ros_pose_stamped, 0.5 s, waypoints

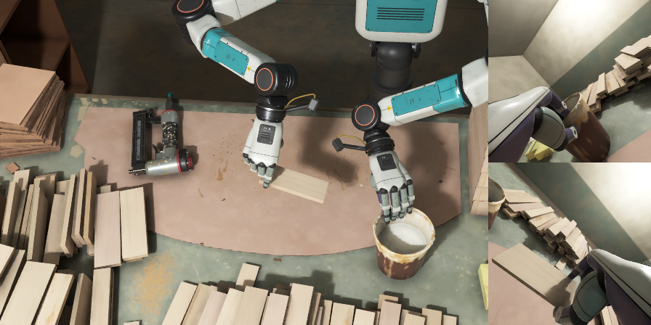R 551 -271 174, -1 -10 -99, 100 -8 0, 28, tips 14 10 123, 14 74 123, 7 32 70, -8 29 64, -17 31 56. L 593 -5 112, 46 16 -87, -82 -30 -49, 3, tips 15 -39 121, 21 -61 122, 5 -53 123, -13 -55 120, -28 -67 107. Camera 1421 -68 1323, -61 -18 -78, -17 98 -10
right_pose: {position: {x: 0.5512, y: -0.2709, z: 0.1738}, orientation: {x: 0.735, y: 0.677, z: -0.036, w: 0.035}}
right_gripper: {position: 0.0282}
right_thumb: {thumb_x: 0.0139, thumb_y: 0.0100, thumb_z: 0.1229}
right_index: {index_x: 0.0143, index_y: 0.0743, index_z: 0.1231}
right_middle: {middle_x: 0.0070, middle_y: 0.0321, middle_z: 0.0699}
right_ring: {ring_x: -0.0078, ring_y: 0.0289, ring_z: 0.0639}
right_little: {little_x: -0.0170, little_y: 0.0313, little_z: 0.0561}
left_pose: {position: {x: 0.5931, y: -0.0055, z: 0.1123}, orientation: {x: -0.792, y: 0.555, z: -0.148, w: 0.207}}
left_gripper: {position: 0.0028}
left_thumb: {thumb_x: 0.0148, thumb_y: -0.0392, thumb_z: 0.1215}
left_index: {index_x: 0.0207, index_y: -0.0609, index_z: 0.1224}
left_middle: {middle_x: 0.0045, middle_y: -0.0530, middle_z: 0.1225}
left_ring: {ring_x: -0.0128, ring_y: -0.0552, ring_z: 0.1197}
left_little: {little_x: -0.0277, little_y: -0.0666, little_z: 0.1074}

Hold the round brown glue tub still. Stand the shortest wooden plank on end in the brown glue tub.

right_pose: {position: {x: 0.5503, y: -0.2718, z: 0.1731}, orientation: {x: 0.735, y: 0.676, z: -0.036, w: 0.035}}
right_gripper: {position: 0.0133}
right_thumb: {thumb_x: 0.0146, thumb_y: 0.0244, thumb_z: 0.1200}
right_index: {index_x: 0.0169, index_y: 0.0545, index_z: 0.1202}
right_middle: {middle_x: 0.0069, middle_y: 0.0325, middle_z: 0.0702}
right_ring: {ring_x: -0.0082, ring_y: 0.0289, ring_z: 0.0628}
right_little: {little_x: -0.0164, little_y: 0.0311, little_z: 0.0573}
left_pose: {position: {x: 0.5929, y: -0.0055, z: 0.1125}, orientation: {x: -0.792, y: 0.554, z: -0.148, w: 0.209}}
left_gripper: {position: 0.0000}
left_thumb: {thumb_x: 0.0142, thumb_y: -0.0493, thumb_z: 0.1175}
left_index: {index_x: 0.0206, index_y: -0.0568, index_z: 0.1214}
left_middle: {middle_x: 0.0044, middle_y: -0.0489, middle_z: 0.1206}
left_ring: {ring_x: -0.0125, ring_y: -0.0543, ring_z: 0.1196}
left_little: {little_x: -0.0278, little_y: -0.0664, little_z: 0.1074}
